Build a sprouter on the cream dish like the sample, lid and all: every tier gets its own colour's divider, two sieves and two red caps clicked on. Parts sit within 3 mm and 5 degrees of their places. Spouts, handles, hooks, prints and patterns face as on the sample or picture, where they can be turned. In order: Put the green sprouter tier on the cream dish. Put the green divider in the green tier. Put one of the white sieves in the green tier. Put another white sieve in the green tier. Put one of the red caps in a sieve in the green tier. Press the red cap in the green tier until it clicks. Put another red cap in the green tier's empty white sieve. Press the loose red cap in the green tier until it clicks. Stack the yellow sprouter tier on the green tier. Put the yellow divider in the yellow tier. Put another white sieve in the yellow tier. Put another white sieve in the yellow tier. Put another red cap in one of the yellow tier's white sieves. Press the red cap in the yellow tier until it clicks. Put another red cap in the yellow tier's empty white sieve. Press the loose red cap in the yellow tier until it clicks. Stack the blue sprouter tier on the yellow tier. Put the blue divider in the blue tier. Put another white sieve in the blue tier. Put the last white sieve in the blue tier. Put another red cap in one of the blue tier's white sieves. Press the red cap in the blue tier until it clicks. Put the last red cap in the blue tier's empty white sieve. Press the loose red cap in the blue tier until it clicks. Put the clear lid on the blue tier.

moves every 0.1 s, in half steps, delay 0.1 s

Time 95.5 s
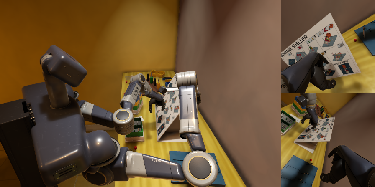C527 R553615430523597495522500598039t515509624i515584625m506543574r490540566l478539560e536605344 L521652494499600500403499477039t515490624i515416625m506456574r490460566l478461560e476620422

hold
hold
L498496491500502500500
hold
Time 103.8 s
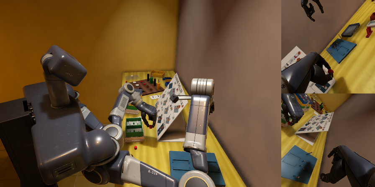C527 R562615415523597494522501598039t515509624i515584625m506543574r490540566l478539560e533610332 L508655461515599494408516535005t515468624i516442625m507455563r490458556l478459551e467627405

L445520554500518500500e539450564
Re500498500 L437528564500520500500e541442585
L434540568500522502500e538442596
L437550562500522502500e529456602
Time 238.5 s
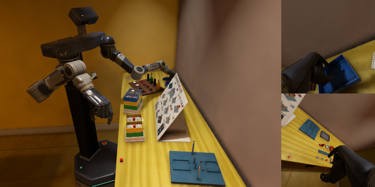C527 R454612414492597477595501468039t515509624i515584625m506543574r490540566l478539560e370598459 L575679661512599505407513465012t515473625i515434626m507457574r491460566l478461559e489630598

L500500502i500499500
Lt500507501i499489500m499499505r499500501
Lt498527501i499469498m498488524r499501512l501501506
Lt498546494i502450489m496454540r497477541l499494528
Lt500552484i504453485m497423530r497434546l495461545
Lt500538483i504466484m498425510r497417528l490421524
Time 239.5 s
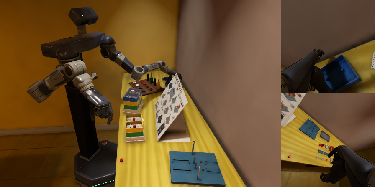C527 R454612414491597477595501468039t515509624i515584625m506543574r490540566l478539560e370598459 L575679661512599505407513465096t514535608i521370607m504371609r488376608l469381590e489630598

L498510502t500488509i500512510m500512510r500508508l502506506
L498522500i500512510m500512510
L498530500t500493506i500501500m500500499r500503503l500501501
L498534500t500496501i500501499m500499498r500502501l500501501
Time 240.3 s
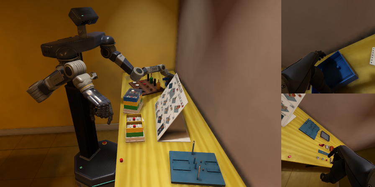C527 R454612414491597477595501468039t515509624i515584625m506543574r490540566l478539560e370598459 L575688661512599505407513465096t515525616i521385619m504384620r488384617l472388596e487634600

L498502500i500511506m500511504r500507503l500505504
L500500502t500495502i500507503m500506502r500504501l500505503
Lt501495502i500502501m500499500r500502501
Lt500489504i500504502m500499500r500502501
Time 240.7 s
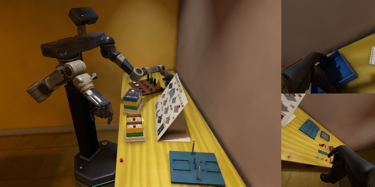C527 R454612414492597478595501468039t515509624i515584625m506543574r490540566l478539560e370598459 L575688661513599505407514465096t515517621i521392623m504395625r488394621l472397603e487634600

Lt500484505i500506502m500502500r500502501
Lt500481505i500509503m500504500
L500502502i500510503
Lt500483504
Lt500485504m500505501r500504501
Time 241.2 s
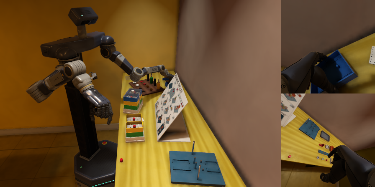C527 R454612414492597478595501468039t515509624i515584625m506543574r490540566l478539560e370598459 L575688661512599505407513465096t515514622i521392623m504394625r488393621l472398604e487634600

Li500510503
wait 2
L500482502e507488495
L500458502e510478490
L500424502e514470485
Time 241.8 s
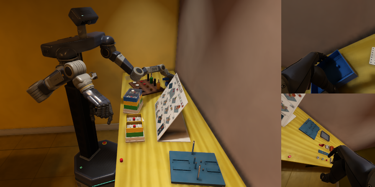C527 R454612414491597477595501468039t515509624i515584625m506543574r490540566l478539560e370598459 L575684661512599505407513465096t515515622i521391623m504394625r488393621l472398604e488632599

L496400501e516462483
L491392494t499485504e515458479
R496498501 L485394486e511458476
L473402474500502500500e499464465
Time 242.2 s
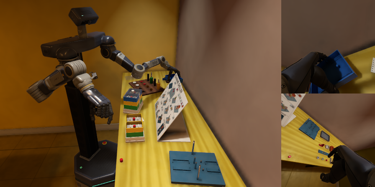C527 R454612414491597477595501468039t515509624i515584625m506543574r490540566l478539560e370598459 L573662659512599505407513465096t515514622i521391623m504394625r488393621l472398604e490623594

L461412463500504500500e487470456
L448432448500504500500e473482447
L436450435500504500500e458494440
L430468427500506502500e444506437
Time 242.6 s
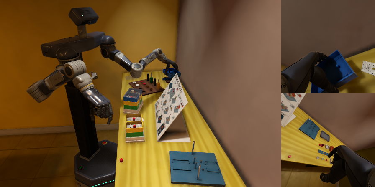C527 R454612414491597477595501468039t515509624i515584625m506543574r490540566l478539560e370598459 L563647648513599504406514468096t515514622i521391623m504394625r488393621l472398604e484619582

L428482425500506502500t498485503e433512440
L426494425500504502500e422516442
L426500425500504500500e415518449
L426502425500506500500e408518453
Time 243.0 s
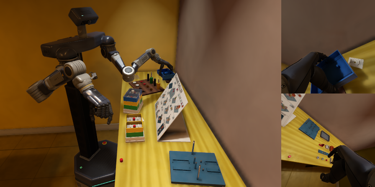C527 R454612414491597478595501468039t515509624i515584625m506543574r490540566l478539560e370598459 L547644630513599504405514471096t514512623i521392623m504394625r488394622l472398604e468623569

L426502425500506502500t499491503i500508503r501504501e404516461
L429502421500506502500t499493502i500507502m500504500e399514468
L431502420500506502500t499493502i500506502m500503500r501503501e393514475
L434500418t499488503i500508502r500503501e391512485
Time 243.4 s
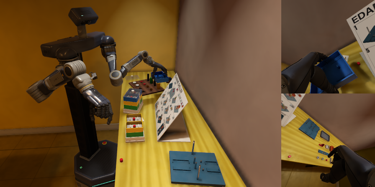C527 R454612414491597478595501468039t515509624i515584625m506543574r490540566l478539560e370598459 L532645612513599503404514475096t514515622i521392623m504394625r488394622l472398604e445626561

L436500419500504502500t500486504i499508503m500503501e391508493
L441500415500506500500t500486504i499509503m500504501e395506504
L443500414500506500500e399504511
L445498412500506502500e409500515
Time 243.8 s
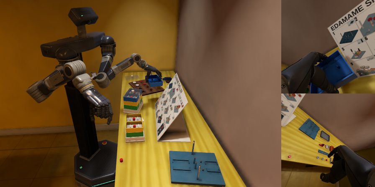C527 R453612414491597478595501468039t515509624i515584625m506543574r490540566l478539560e370598459 L519645593513599503403514479096t514515622i521392623m504394625r488394622l472398604e421628561

L448498409500506502500e418498519
L452500408500506500500e430498522
L454500408
L457498407498504502500
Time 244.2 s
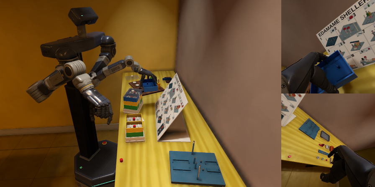C527 R454612414491597478595501468039t515509624i515584625m506543574r490540566l478539560e370598459 L508645572513599503403514482096t514515622i521392623m504394625r488394622l472398604e404628566

L460498403498506502500
L462500402500506500500e476490507
L466498403500506500500e484486501
L468498403498506502500e495486495
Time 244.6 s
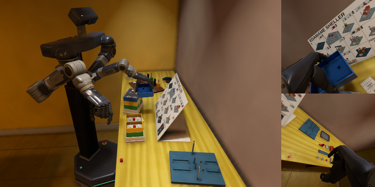C527 R454612414491597478595501468039t515509624i515584625m506543574r490540566l478539560e370598459 L500645549513599502402514486096t514515622i521392623m504394625r488394622l472398604e398627568

L470498403e502486490
L470498401500504500500e505482487
L470498401500506500500e510480484
L472502402498506500500e516480481
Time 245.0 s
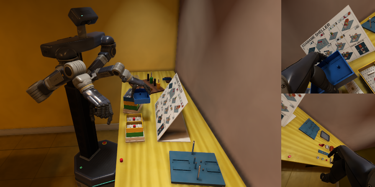C527 R454612414492597478595501468039t515509624i515584625m506543574r490540566l478539560e370598459 L494645527513599502401513490096t514515622i521392623m504394625r488394622l472398604e399623566

L472506402498506500500e523480478
L472514404e527482479
L472524410500504502500e531484480
L480540432500504502500e527494487
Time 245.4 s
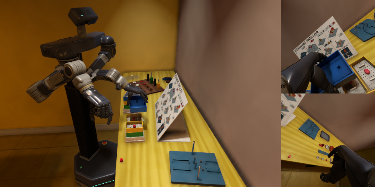C527 R454612414492597477595501468039t515509624i515584625m506543574r490540566l478539560e370598459 L489649505513599501401513493096t514515622i521392623m504394625r488394622l472398604e405619561

L487548458498504500500
L492542482
L497526497
L499512504
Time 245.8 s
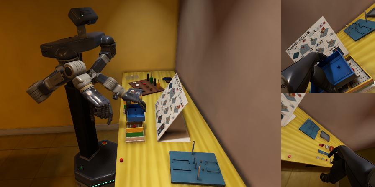C527 R454612414492597478595501468039t515509624i515584625m506543574r490540566l478539560e370598459 L487658498513599501401513494096t514515622i521392623m504394625r488394622l472398604e408622561

hold
Lt499487503i500510503
hold
hold
hold
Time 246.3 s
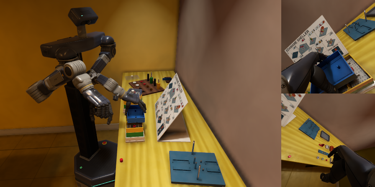C527 R454612414492597478595501468039t515509624i515584625m506543574r490540566l478539560e370598459 L487658499513599500401513495096t514513622i521393624m504395626r488394622l472398604e408622561

hold
Lt500491503i500507502
Li500506502m500503500
Lt501492503r500502500
Lt500486504i500508503
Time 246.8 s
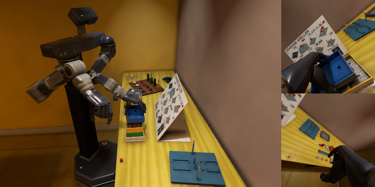C527 R454612414492597478595501468039t515509624i515584625m506543574r490540566l478539560e370598459 L487658499513599500401513495096t515516622i521392623m504394625r488394622l472398604e408622561

L498498502t500485504i500509503
L493500492t499485504i500510503r500503501
L492500482500498498500m500505501r500504501
L489502473
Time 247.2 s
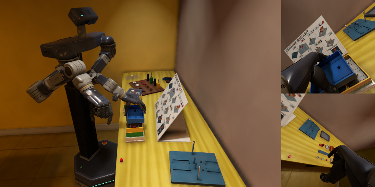C527 R454612414492597478595501468039t515509624i515584625m506543574r490540566l478539560e370598459 L486659496514599501401514494096t515514622i521392623m504394625r488394621l472398604e409621561

L488506471
L490510479498500498500
L495514493
L498514502
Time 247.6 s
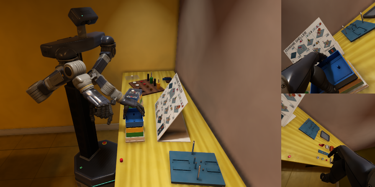C527 R454612414492597478595501468039t515509624i515584625m506543574r490540566l478539560e370598459 L484661491515599501401515494096t515514622i521392623m504394626r488394622l472398604e412621559

L499508504
L499504504
hold
hold
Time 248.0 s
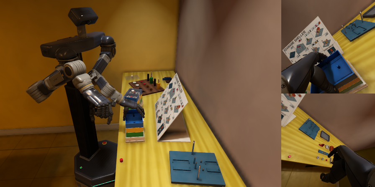C527 R454612414492597478595501468039t515509624i515584625m506543574r490540566l478539560e370598459 L484663491515599500401515494096t515514622i521392623m504395626r488394622l472398604e413621560

L499502504t499494502i500505502m500502501r500502501
Lt500501500i500501500m500501500r500501500
Lt500501499i500499499m500499499r500498500l500498499
Lt500501499i500498498m500497498r500497499l500497498
Lt500500499i500493497m500495498r500495498l500496497
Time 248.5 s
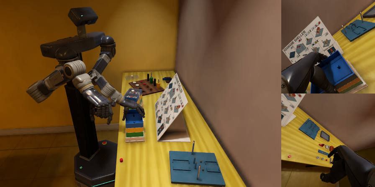C527 R454612414492597478595501468039t515509624i515584625m506543574r490540566l478539560e370598459 L485663491515599500401515494096t514521619i521391623m504393625r487392621l472396603e413621560

Lt500499500i500493496m500496498
Lt500499500i500493496l500499499
Lt500499499i500498498
Lt500500498i500499499
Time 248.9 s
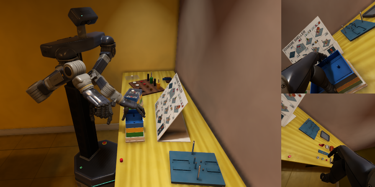C527 R453612414492597478595501468039t515509624i515584625m506543574r490540566l478539560e370598459 L484663491515599501401515494096t515520619i521387621m504389623r487389620l473399604e413621560

Lt500499499m500499499r500498499l500497498
L500496502t501499501
L498482502t502499501i501496497
L497468503t502500501i501495496m500499500l499496498
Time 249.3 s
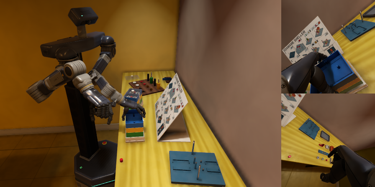C527 R454612414492597478595501468039t515509624i515584625m506543574r490540566l478539560e370598459 L485662491515599501401515494096t515519619i521389622m504388622r487387619l474399604e413621559

L499458506t500500501i500496497l498492495e493478492
L506454511500502500500l498491495e491478494
L523452534500514500500i500497498l499494496e479494504
L545452559500524502500
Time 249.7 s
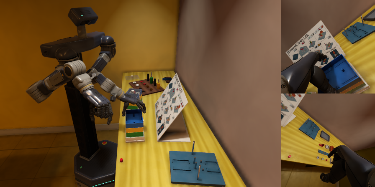C527 R453612414492597478595501468039t515509624i515584625m506543574r490540566l478539560e370598459 L487652494515599500401515498096t515519620i521389622m504388622r487387619l472391599e409618559

L559456576500530500500
L566462584500534498500l500499499
L567468586500536498500e494492499
L568470584500536500500
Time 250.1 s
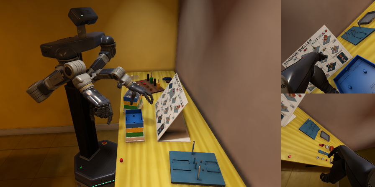C527 R454612414492597478595501468039t515509624i515584625m506543574r490540566l478539560e370598459 L500644511514599496404514523096t515519620i521389622m504388622r487387619l472390598e405619561

L568470584500536500500
L567470586500536498500
L564472581500534498500
L558476574502532498500e567474476
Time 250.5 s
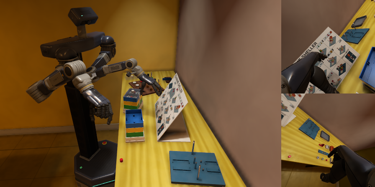C527 R454612414492597478595501468039t515509624i515584625m506543574r490540566l478539560e370598459 L515638529512599492413515547096t515519620i521389622m504388622r487387619l472390598e414614557

L543480556500524500500e555476481
L527486537500516500500e541484489
L510494519
hold
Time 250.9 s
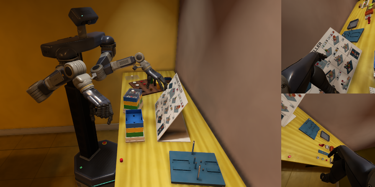C527 R454612414491597478595501468039t515509624i515584625m506543574r490540566l478539560e370598459 L522635537511599491420515558096t515519620i521389622m504388622r487387619l472390598e423610554

hold
hold
hold
hold
hold
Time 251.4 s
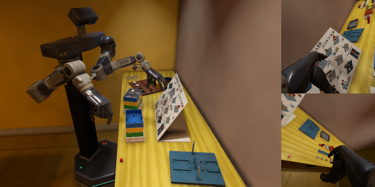C527 R453612414492597478595501468039t515509624i515584625m506543574r490540566l478539560e370598459 L522635537512599491420515558096t515519620i521389622m504388622r487387619l472390598e423610554

L499500504
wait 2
Li500499499
Lt500499500i499500499m500507501r500502500
Lt500497501i497501500m500531498r500521502l501508505
Lt500495502i496502500m501560476r500553491l503536509
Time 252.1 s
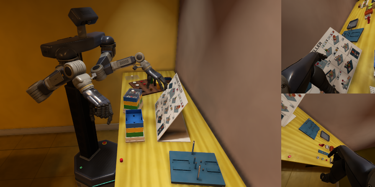C527 R454612414492597478595501468039t515509624i515584625m506543574r490540566l478539560e370598459 L522635537512599491420515558096t515518620i520392623m504392623r487388619l472390598e423611554

Lt500495503i496501500m502558461r502568462l506565491
Li497500500m503535457r503549447l506562462
Lm502512474l506534454
Ll502508472
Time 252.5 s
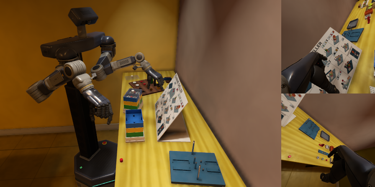C527 R454612414492597478595501468039t515509624i515584625m506543574r490540566l478539560e370598459 L522635537512599491420515558073t515513623i516396624m506455582r490459577l479460580e423611554

Lm500501496
L501500506t500491501i500504501r500500498l500499496
L504500521500494500500t500483502i500511502
L510498541500486500500i500512501
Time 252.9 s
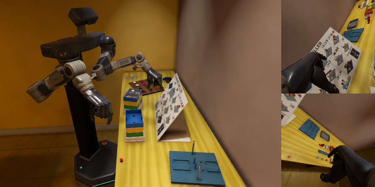C527 R454612414492597478595501468039t515509624i515584625m506543574r490540566l478539560e370598459 L522635538512599491419515557066t516508624i515397625m506456575r490460567l479461561e424611554

L516498567500476500500t500487500i500513500
L520500588500468500500t500489500i500511500e510502500
L522500597502464502500t500488500i500512500e515496497
L524500597502462502500t500487500i500513500e523500499
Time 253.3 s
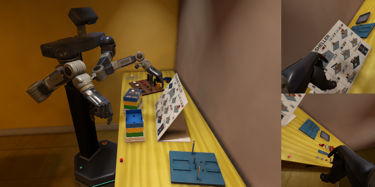C527 R454612414492597478595501468039t515509624i515584625m506543574r490540566l478539560e370598459 L525635551513599493411514543043t516492625i515412625m506456575r490460566l478461560e425612554

L526502598500462500500t500490500i500512500e525502499
L524504599500464500500t500491500i500512500
L524504599502464500500t500492500i500512500
L524504599502464502500t500491500i500511500
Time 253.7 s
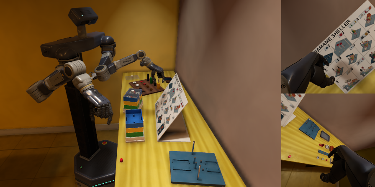C527 R454612414492597478595501468039t515509624i515584625m506543574r490540566l478539560e370598459 L531636575513599498402513513021t515478625i515428626m506456575r490460566l478461560e433612554

L524506597500464502500t500496500i500505500e545498502
L524508597500464500500t500496500i500504500e546498504
L524510597500464500500t500498499i500503499e550502507
L524510599502462500500t500493498i501508498m500500498r500500499l501500499e551502509
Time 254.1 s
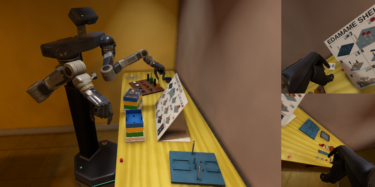C527 R454612414492597478595501468039t515509624i515584625m506543574r490540566l478539560e370598459 L536638596512599501402512486010t515472625i516437626m506456575r490460566l478461560e443612555

L524512597500464500500t500498499i500502499m500500499r500501500l501500500
L524514597500464500500t500494499i501505499m500500499r500500499l500500499
L524518599500464502500t500491498i501508498m500500497r500500497l500500497
L525518600500464502500t501489497i502511497e564502524
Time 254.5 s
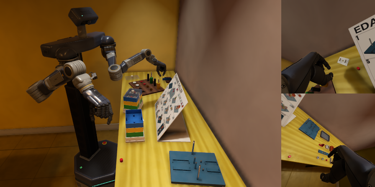C527 R454612414492597478595501468039t515509624i515584625m506543574r490540566l478539560e370598459 L540640615511599504408512462004t516468623i516441624m506456573r490460566l479461559e453613558

L525520600500464500500t500504502i499494502m500500502r500500501l500500501e562502528
L524522597500462500500m500500502r500500502l500500502e560506534
L522526597500462500500t499507502m500500502e561510540
L524530597500464500500m500500501r500500501l500500501e562508544
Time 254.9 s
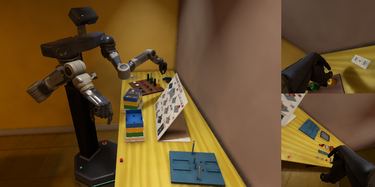C527 R454612414492597478595501468039t515509624i515584625m506543574r490540566l478539560e370598459 L546646639508599506425510435004t516467624i516440625m506456573r490460565l478461559e471613567

L524532597500464500500r500500501
L524534599500464500500
L524538597500464500500
L522540595500466500500e553514567
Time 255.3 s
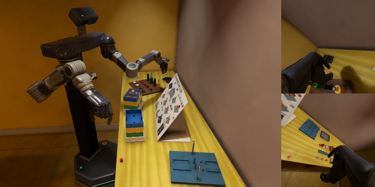C527 R454612414492597478595501468039t515509624i515584625m506543574r490540566l478539560e370598459 L551653660505600508445509417005t515468624i516438626m506456574r490460566l478461559e484616580

L522542595500466500500e550512572
L522542595500464500500e548512580
L522542595500464500500e543512587
L523544593498466500500e538512596
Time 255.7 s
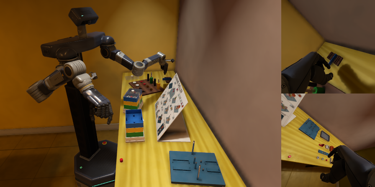C527 R454612414492597478595501468039t515509624i515584625m506543574r490540566l478539560e370598459 L556663681502600508469509405005t515468624i516438626m506456574r490460566l478461559e494619597

L523546591498466498500e533510603
L522550587500466498500e527506610
L517548573500474498500
L513546554500480498500
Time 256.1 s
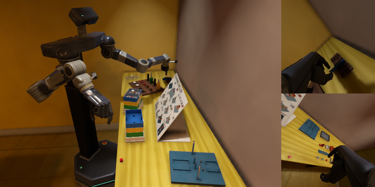C527 R454612414492597478595501468039t515509624i515584625m506543574r490540566l478539560e370598459 L561673701500600508494508400005t515468624i516438626m506456574r490460566l478461559e500620621

L506538528
L501526506
L498512498498500500500
hold
